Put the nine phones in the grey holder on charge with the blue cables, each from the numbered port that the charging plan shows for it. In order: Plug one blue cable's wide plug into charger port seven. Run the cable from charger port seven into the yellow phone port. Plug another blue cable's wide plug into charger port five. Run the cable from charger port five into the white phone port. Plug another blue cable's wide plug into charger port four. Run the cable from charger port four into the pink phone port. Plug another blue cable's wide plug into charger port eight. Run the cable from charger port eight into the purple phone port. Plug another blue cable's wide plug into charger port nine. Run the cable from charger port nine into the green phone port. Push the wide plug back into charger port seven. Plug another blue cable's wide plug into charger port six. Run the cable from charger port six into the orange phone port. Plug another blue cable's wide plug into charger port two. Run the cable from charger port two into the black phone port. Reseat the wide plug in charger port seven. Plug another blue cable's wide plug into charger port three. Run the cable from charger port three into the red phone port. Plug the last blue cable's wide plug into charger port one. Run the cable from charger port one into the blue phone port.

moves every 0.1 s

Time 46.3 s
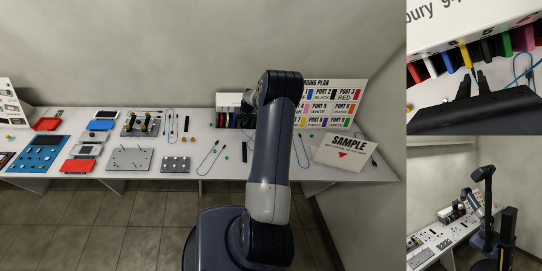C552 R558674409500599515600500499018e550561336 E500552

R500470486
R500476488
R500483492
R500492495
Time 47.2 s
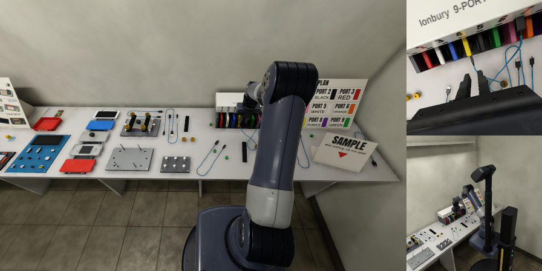C552 R558663404500599514600500499019e549553329 E500552

R499486498
R492481496501503500500
R482479493501508500500
R470483489501513500500
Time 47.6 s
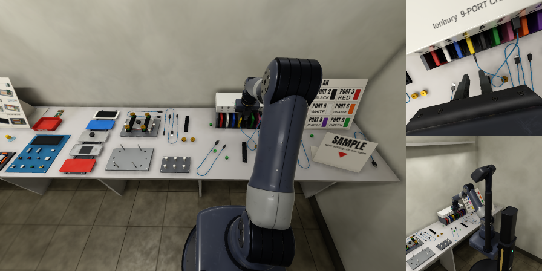C552 R554656403501599515600500493024e547549324 E500552

R461492485501517500500
R455505483501519500500
R454517483501520501500
R460529485500518501500
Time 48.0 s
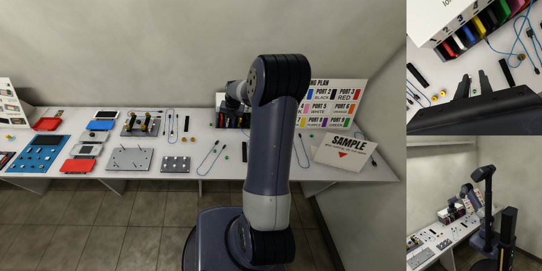C552 R535657396506599516594500466024e537546321 E500552

R466537487500515500500
R475538491501511500500
R483535494501507501500
R490525496500504501500
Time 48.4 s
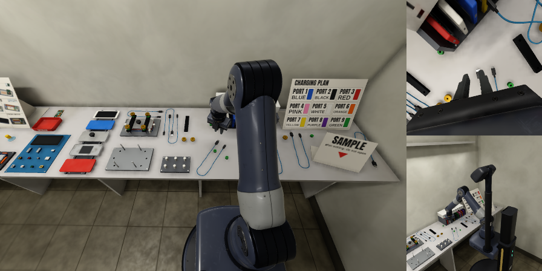C552 R523674392509598515587500450024e529552328 E500552

R495515497500502500500
R498506498
hold
R501499499
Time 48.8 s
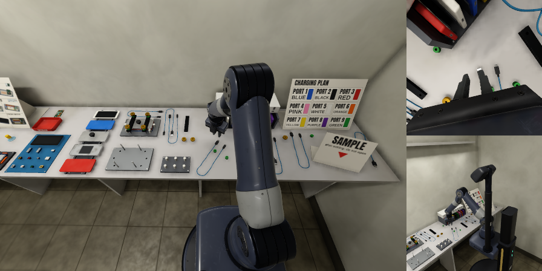C552 R522678391509598515586500448024e528555330 E500552

hold
hold
R501502498
R501505496500501500500
R501510493
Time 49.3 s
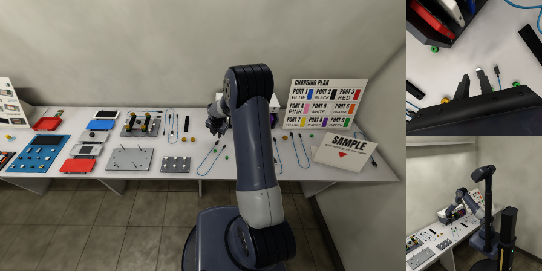C552 R522679391509599515585500448024e528555330 E500552

R501514492
R502515491
R502515491500501500500
R501511493
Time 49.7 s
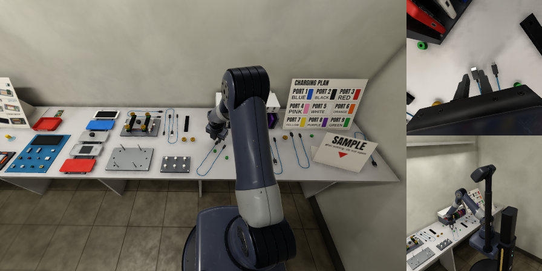C552 R522687387509599514585500447024e527558332 E500552

R501507495
hold
hold
hold
R500503499
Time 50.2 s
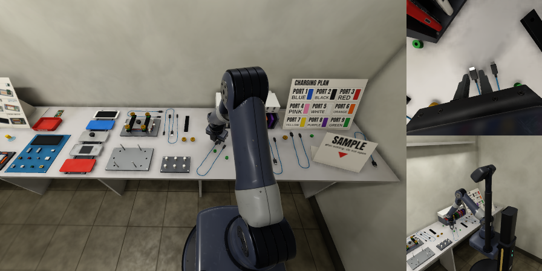C552 R523688386509598514585500447024e527558333 E500552

R499506499501501501500
R499507499
R500505499
hold
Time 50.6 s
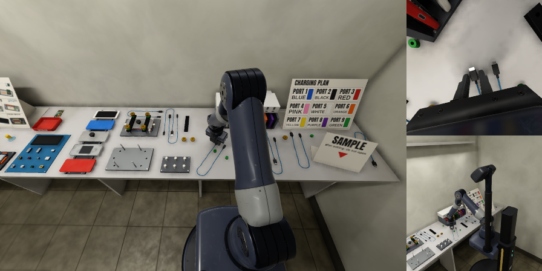C552 R522691386509598515584501446024e526560334 E500552

R501500499
R501500499500500500476
hold
hold
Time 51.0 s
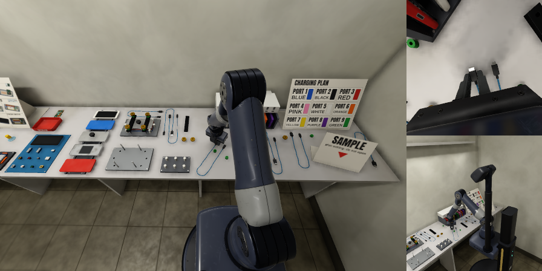C552 R522691386509598515584501446016e526560334 E500552

hold
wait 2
R500498499
R500496499
R500493498500499500500
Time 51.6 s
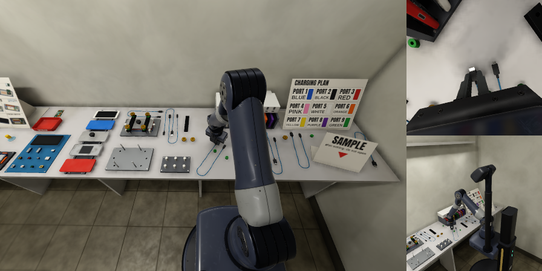C552 R522690386509598515584501446015e526560334 E500552

R499490497
R497486495500498500500
R496482492499497500500
R495478489499496501500
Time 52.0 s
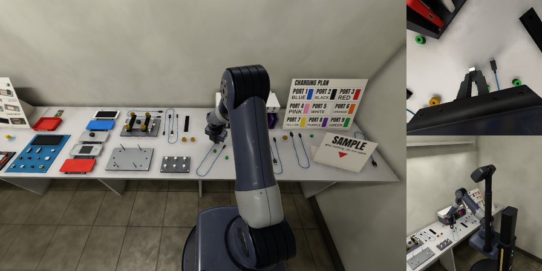C552 R521685384509599515586500449015e526555330 E500552

R493474487499495501500
R491471484499494500500
R489466482499493500500
R488462479499492500500
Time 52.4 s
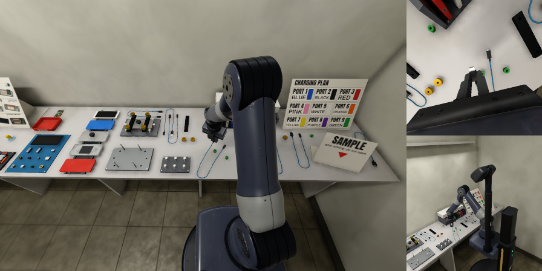C552 R517672377507599514590500457015e526546320 E500552

R487459477500491500500
R487456476501490500500
R486452474501489500500
R487450472502488499500
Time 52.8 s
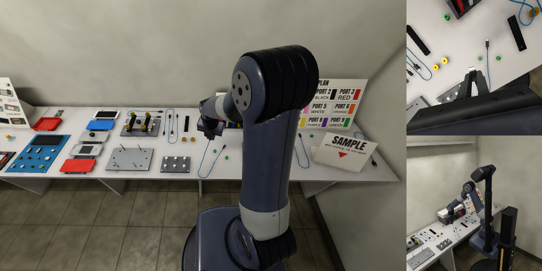C552 R511652367504598517596501471015e528534301 E500552

R488448471503487499500
R490446473504487499500
R492446476504488499500
R496446478506487499500
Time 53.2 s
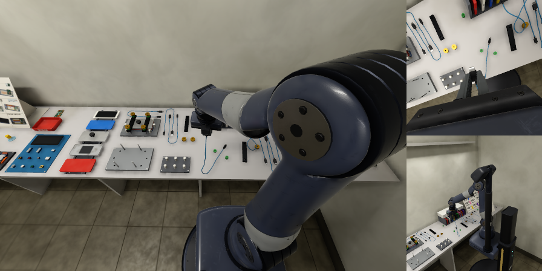C552 R506629355502597524600500491015e535526277 E500552

R500446481507487500500
R505445482507488500500
R510445483506489500500
R515446484505490500500
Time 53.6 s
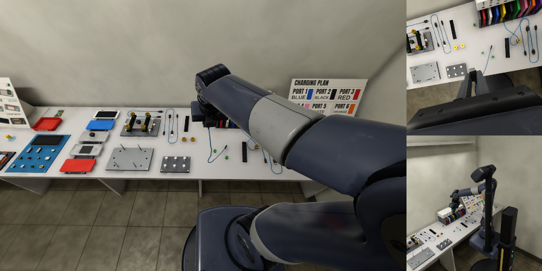C552 R507604347497594534600500510015e546526254 E500552

R519449486505491500500
R524453486504492501500
R530458486502493500500
R535463487500494499500
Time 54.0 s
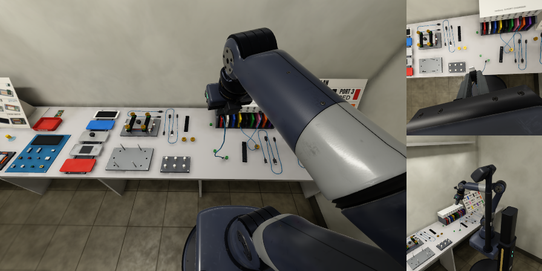C552 R518584341491592539597500523015e550530238 E500552

R539468488498495499500
R543474488496496499500
R548478486494497498500
R549483486493498497500
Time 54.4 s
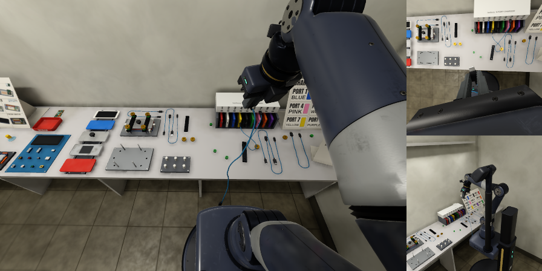C552 R536571335489594533595501530015e540531232 E500552

R548487486493499497500
R546491486493500497500
R543495487493501497500
R540500489493501497500
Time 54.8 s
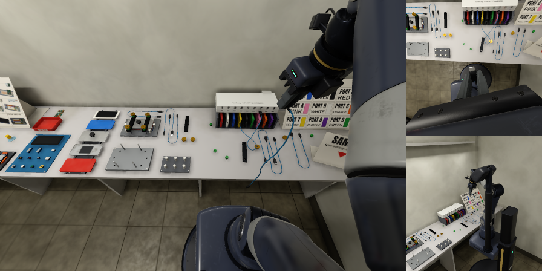C552 R555567328492597524595500531015e531530237 E500552

R537503491494501498500
R533503492495500498500
R529503493495500498500
R524503495
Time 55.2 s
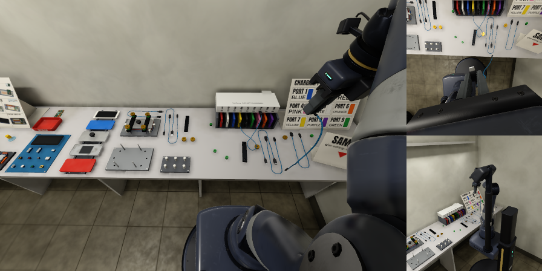C552 R569568324494598517595500531015e529528245 E500552

R520502497497501499500
R515501497
R510501498500500500500
R505500499
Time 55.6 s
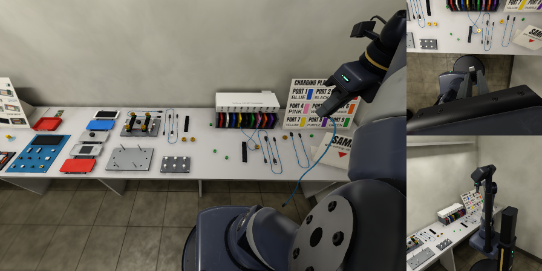C552 R576568323495599515595500531015e529527248 E500552

hold
hold
R500500501
hold
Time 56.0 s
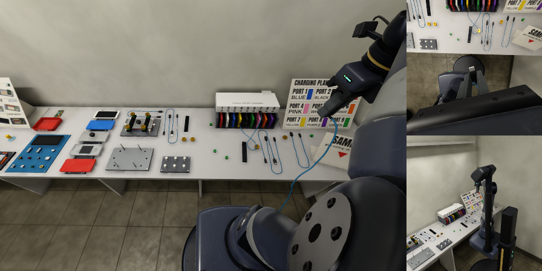C552 R576568323495599515595500531015e529527248 E500552

hold
hold
hold
hold
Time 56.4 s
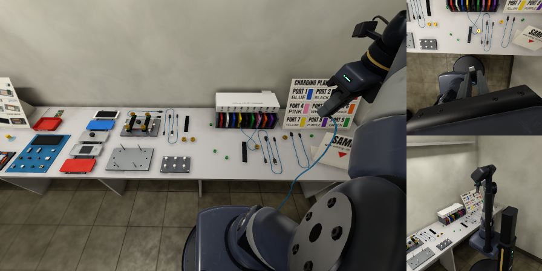C552 R576568323495599515595500531015e529527248 E500552

hold
hold
hold
R500505500
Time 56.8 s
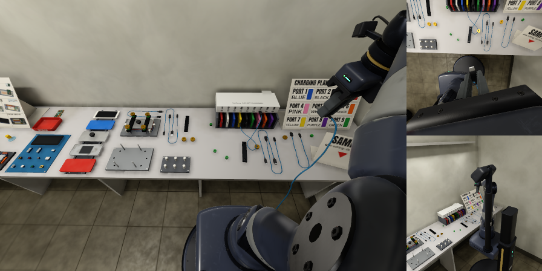C552 R576568323495599515595500531015e529527248 E500552

R500511500
R501518500
R501524501
R501532503
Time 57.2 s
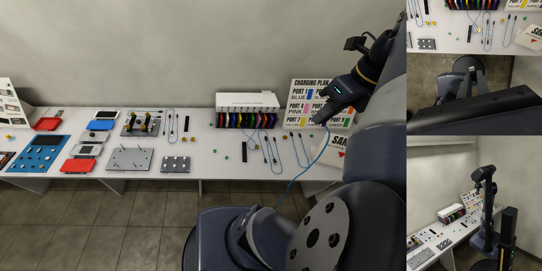C552 R576576323495599515595500531015e528528248 E500552

R500539505501501499500
R500544510501503499500
R499548516502504500500
R499550522502506501500
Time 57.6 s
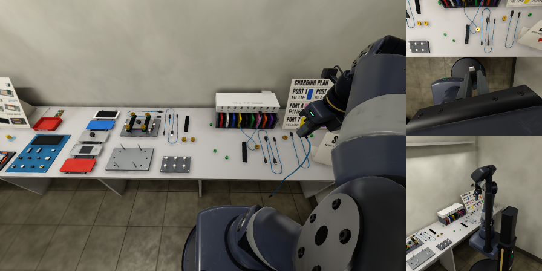C552 R576595327496599516596500527015e530527249 E500552

R499547527503507501500
R498545534503508500500
R497542540503508500500
R496538546503508500500
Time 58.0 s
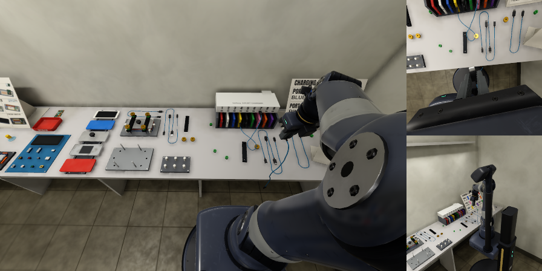C552 R575613339497598519598499517015e539525261 E500552

R496535549503508501500
R495533551502506501500
R494532552501505500500
R494531553
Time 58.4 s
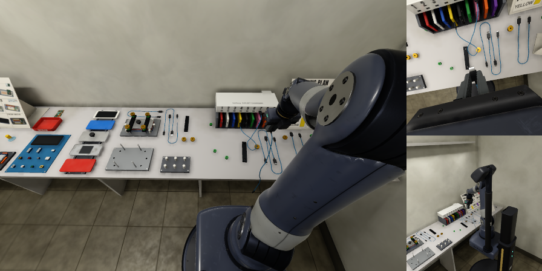C552 R572631363499598521600500506015e548528284 E500552

R494528553501502500500
R495527552
R495527552500501500500
R495525550500502500500
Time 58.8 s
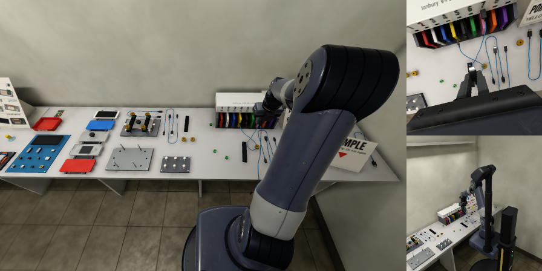C552 R570644385499598521600500504015e552537307 E500552

R496523547501502500500
R497520541502502500500
R498517534
R499513528501501500500
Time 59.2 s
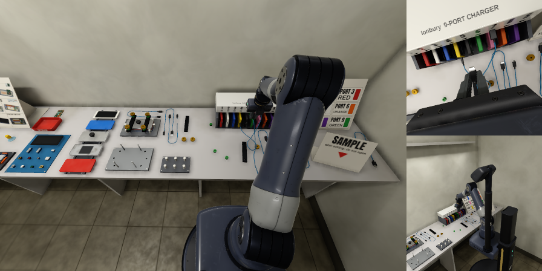C552 R568654403500598522600500501015e554548322 E500552

R499510521501502500500
R499507515
R500504510
R500502504
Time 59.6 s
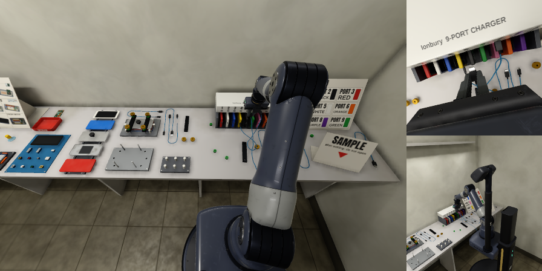C552 R568657411501598522600500500015e554553328 E500552

hold
hold
hold
hold
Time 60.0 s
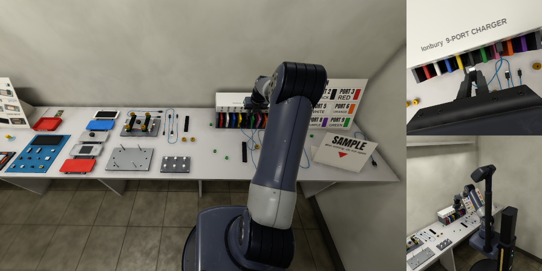C552 R568658411501597522600500500015e554553329 E500552

hold
R501502502
R501506505
R500510508499500500500
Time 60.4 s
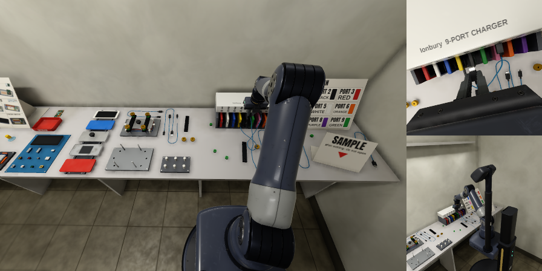C552 R568659412501598522600500500015e554555330 E500552

R500512510
R500512511
R500509511500500501500
R500504509
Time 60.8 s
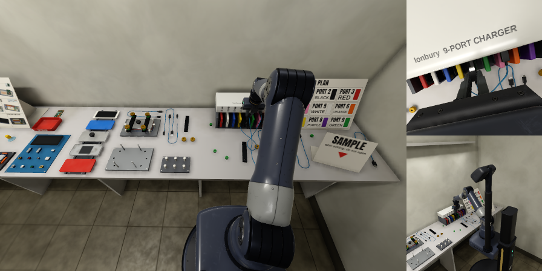C552 R568664417500598521600500500015e554561335 E500552

R500501506
R500499505
R500499506
R500500506
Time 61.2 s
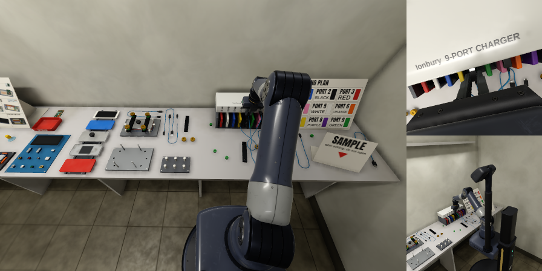C552 R568665420500598521600500500015e555563337 E500552

R500499506
R501498507
R501498509
R501499509
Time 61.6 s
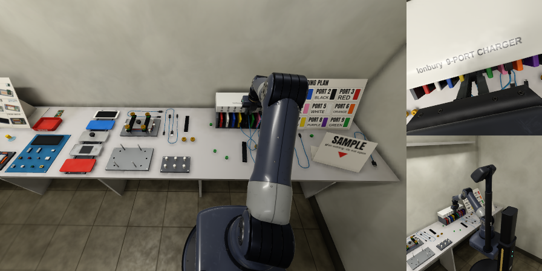C552 R568665422499598519600501500015e555565338 E500552

R501499510
R501499507
R501499508
hold
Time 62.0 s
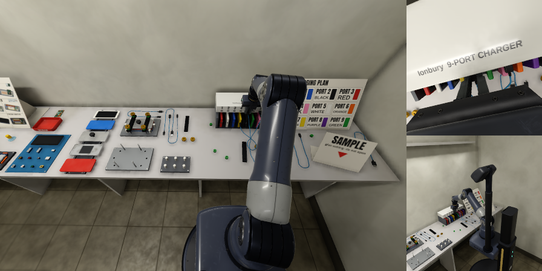C552 R568665423499598519600501500015e555566340 E500552

hold
hold
R501499506
R501499504
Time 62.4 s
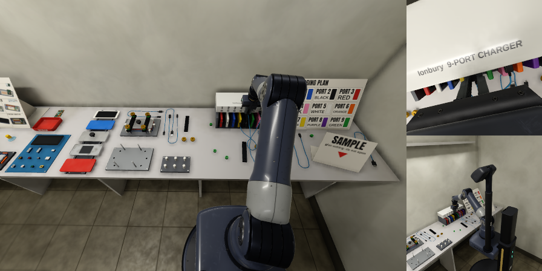C552 R568665423499598519600501500015e555566339 E500552

R501499502
R501499500502501499511
hold
R500499499
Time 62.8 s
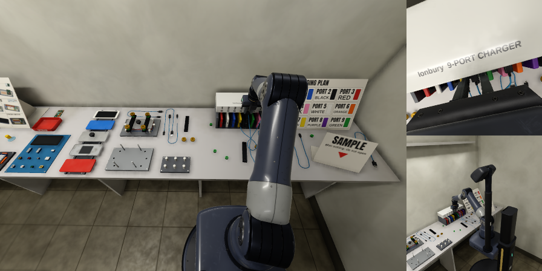C552 R568665423501598521600500499026e554565338 E500552

hold
R500498498
R500496498
R501493497
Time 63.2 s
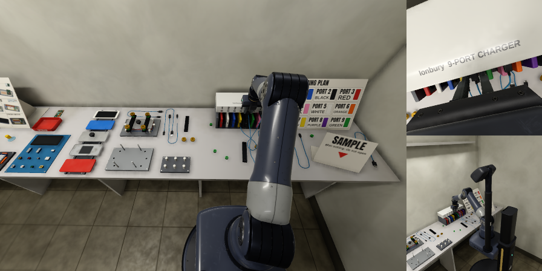C552 R568664422501598521600500499026e554564338 E500552

R500487493
R500483490
R500480487
R500482486
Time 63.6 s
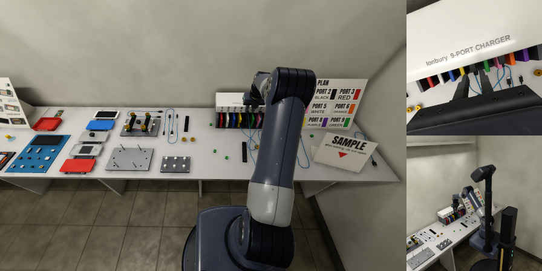C552 R568657418501598521600500499026e554559333 E500552

R500485488
R500490491
R500496494
hold
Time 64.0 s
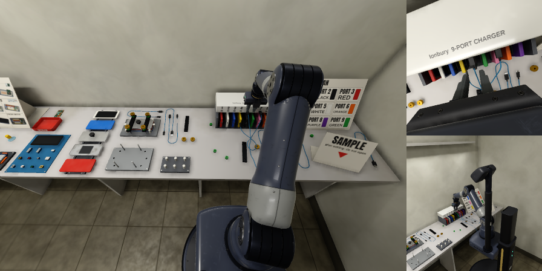C552 R568654415501598521600500499026e554555330 E500552

R500499499
hold
R501499498500500500518
R502498495499504499500
R504497489498509498500
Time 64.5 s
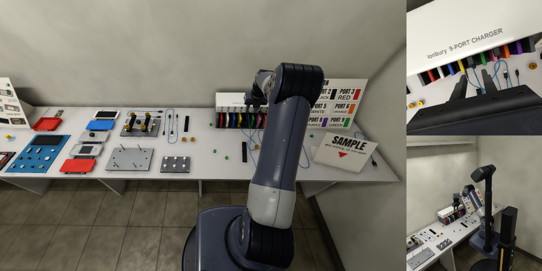C552 R568653414502598520600499494040e553554329 E500552

R506496481497516496500
R508496474495522494500
R511497465493530493500
R514498458490537493500
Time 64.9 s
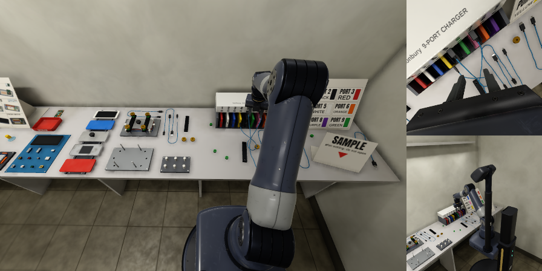C552 R572652401517598507590488458044e551550326 E500552

R515498455488540494500
R515499454487541495500
R515502452487541497500
R514505451486541500500
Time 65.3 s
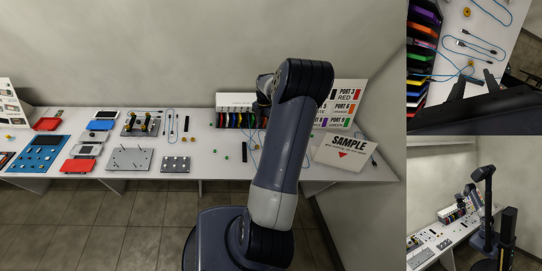C552 R579652381518596477549471418044e553550325 E500552

R513510450487540503500
R512514449489540506500
R509519449491537508500
R508525447492536510500
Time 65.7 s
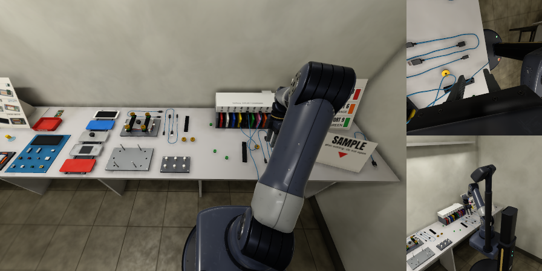C552 R583660359489591459500459409044e564551324 E500552

R507528446495536511500
R507529445497536511500
R506530446498536512500
R505531449500535512500
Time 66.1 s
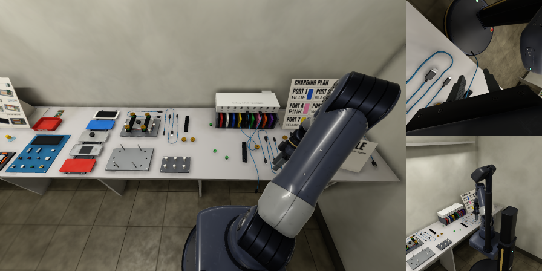C552 R586673336453583471460451423044e581554317 E500552

R503532455503534513500
R500534461506533514500
R497535472509530513500
R495537480511529513500
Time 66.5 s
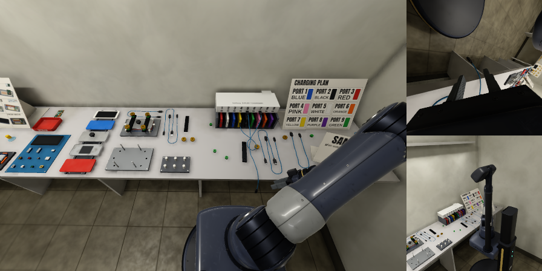C552 R586688321431572509438446443044e603563305 E500552

R494533489511524510500
R493528494511519508500
R495520497508513506500
R497513498505508503500
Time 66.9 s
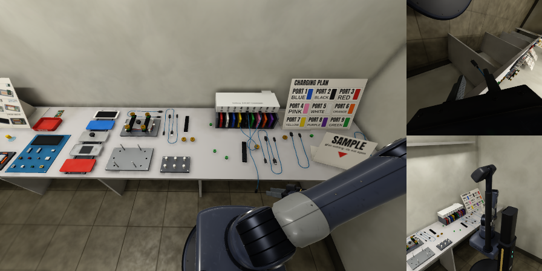C552 R583699319429560536430446453044e618579295 E500552

R498506500503504501500
hold
hold
hold
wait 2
